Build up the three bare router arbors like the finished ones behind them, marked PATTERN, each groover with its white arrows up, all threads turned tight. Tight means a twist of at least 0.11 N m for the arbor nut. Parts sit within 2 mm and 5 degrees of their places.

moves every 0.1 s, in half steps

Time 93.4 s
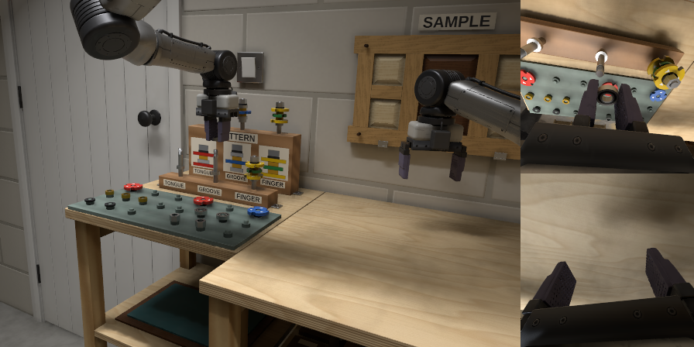C514 R592556467500600500600500493094e630524396 L477548518500600500588500453025e434485451

L491500518
L498500506
hold
hold
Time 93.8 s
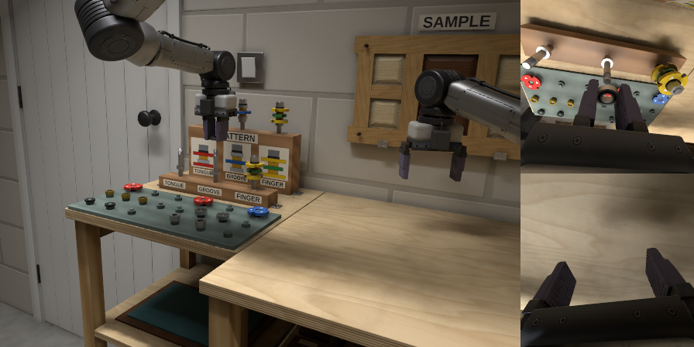C514 R592556467500600500600500493094e630524396 L475548522500600500588500453025e435486452

L500520500
L500538500
L502538498
L500528498
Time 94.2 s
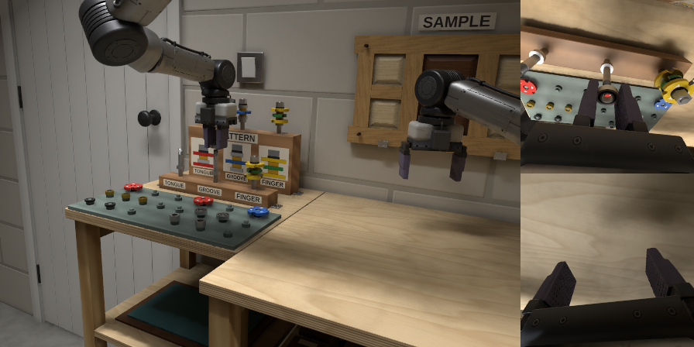C514 R592556467500600500600500493094e630524396 L475553522500600500588500453025e437488452

L500530500
L500536500
L500536500
L500538500
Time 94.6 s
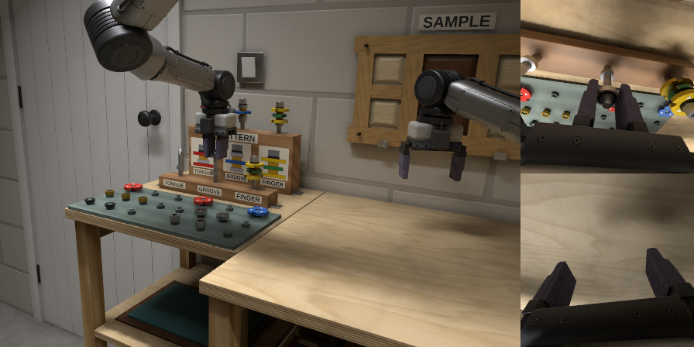C514 R592556467500600500600500493094e630524396 L475561521500600500588500453025e439491452

L502540500
L500534500
L500524500
L500514500500500500513
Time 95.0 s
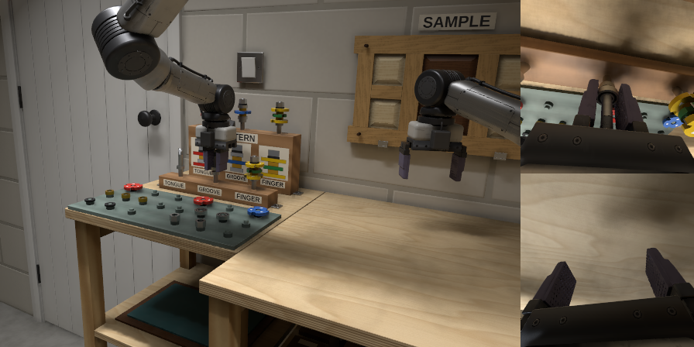C514 R592556467500600500600500493094e630524396 L475568521500600500588500453025e442494452

hold
hold
hold
hold
